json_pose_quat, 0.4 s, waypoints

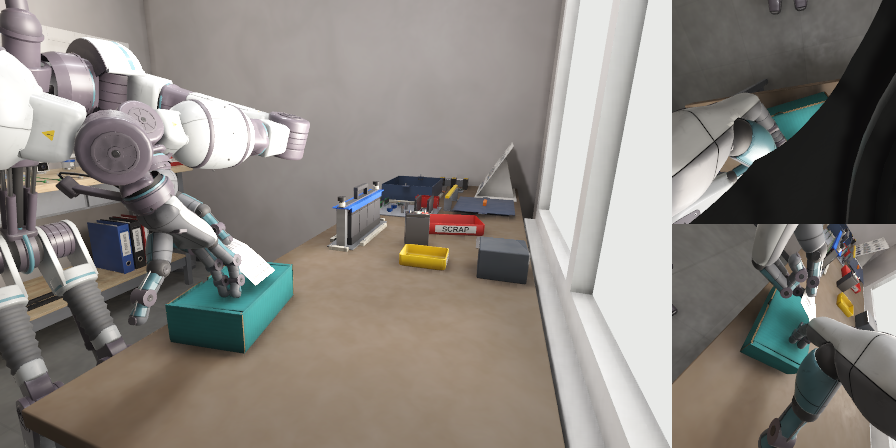R 674 -73 97, 21 -17 -96, -11 97 -20, 119, tips 21 -29 142, 29 145 143, 6 146 144. L 597 65 148, 80 40 -44, 31 36 88, 0, tips 21 -51 152, 25 -66 154, 9 -56 78. Base. Camera 1136 -409 364, -50 83 -26, 86 52 0
{"right": {"position": [0.674, -0.073, 0.097], "rotation": [0.102, -0.064, 0.988, -0.095], "gripper": 0.119, "thumb": [0.021, -0.029, 0.142], "index": [0.029, 0.145, 0.143], "middle": [0.006, 0.146, 0.144]}, "left": {"position": [0.597, 0.065, 0.148], "rotation": [0.318, 0.379, 0.760, 0.422], "gripper": 0.000, "thumb": [0.021, -0.051, 0.152], "index": [0.025, -0.066, 0.154], "middle": [0.009, -0.056, 0.078]}, "base": [0.000, 0.000, 0.000]}

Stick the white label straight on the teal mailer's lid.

{"right": {"position": [0.674, -0.072, 0.091], "rotation": [0.104, -0.065, 0.986, -0.115], "index": [0.033, 0.149, 0.143]}, "left": {"position": [0.598, 0.067, 0.148], "rotation": [0.317, 0.378, 0.761, 0.422], "thumb": [0.023, -0.064, 0.148], "index": [0.027, -0.052, 0.149]}}
